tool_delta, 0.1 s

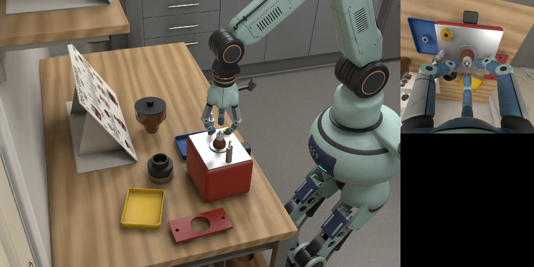R 76 787 1048, 0 100 1, -7 1 -100, 32, tips 0 -24 146, 21 12 146, -21 12 147. Base. Camera 1002, 1 61 79, 100 -2 0

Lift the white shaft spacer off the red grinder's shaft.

R499500522500500500491t500505500i496498500m504497500 B500500500
